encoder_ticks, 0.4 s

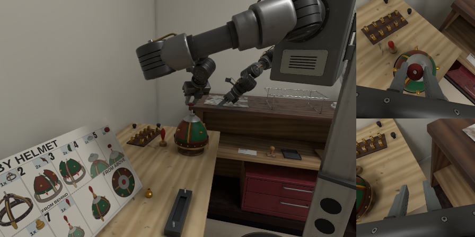R joints 62 43 -103 122 -23 -69 -65, 495 -186 186, 69 12 -72, 17 -98 0, 29. L joints 68 36 -82 129 -70 -48 -46, 484 120 270, 52 -34 -79, -55 -84 0, 30. Torso joints 914. Base. Camera -79 914 524, 59 -74 -33, -78 -63 1
2751,2532,875,3441,1790,1259,1306,29,2817,2456,1118,3516,1250,1503,1526,30,914,0,0,2048

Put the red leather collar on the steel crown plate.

2751,2532,875,3441,1790,1258,1307,29,2782,2439,1111,3514,1273,1469,1487,19,914,0,0,2048
